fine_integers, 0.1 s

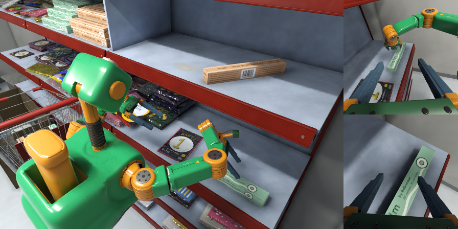R 467 -297 80, 25 -57 -78, -90 -43 2, 80. L 306 8 270, 30 -87 -38, -94 -33 0, 80. Camera -195 -526 820, 61 54 -58, 66 -75 -1
46663,-29679,7966,22534,-14184,7667,7953,30565,764,27036,17818,-12659,11870,8000

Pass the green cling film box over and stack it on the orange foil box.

45898,-29300,8756,21378,-15776,6924,7953,30548,744,27028,17795,-12656,11878,8000
